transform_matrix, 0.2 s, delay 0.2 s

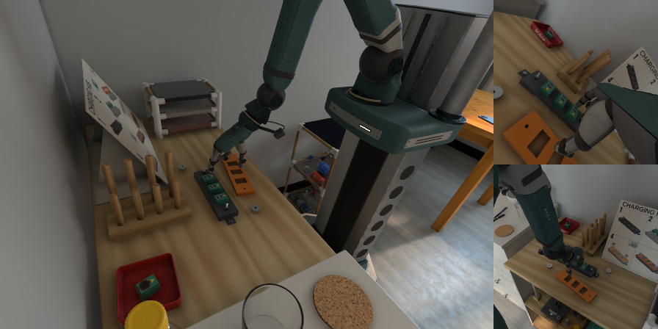R 506 -21 847, 2 -9 -100, 100 5 1, 53, tips 15 1 124, 15 94 125, 7 43 74. Camera 727 548 1298, -36 -73 -58, -92 39 8
matrix: -0.049 0.999 0.018 0.506 0.994 0.051 -0.092 -0.021 -0.093 0.014 -0.996 0.847; gripper: 0.053; thumb: 0.015 0.001 0.124; index: 0.015 0.094 0.125; middle: 0.007 0.043 0.074

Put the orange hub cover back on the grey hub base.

matrix: 0.077 0.997 -0.002 0.460 0.995 -0.077 -0.064 -0.055 -0.064 0.003 -0.998 0.825; thumb: 0.015 0.000 0.124
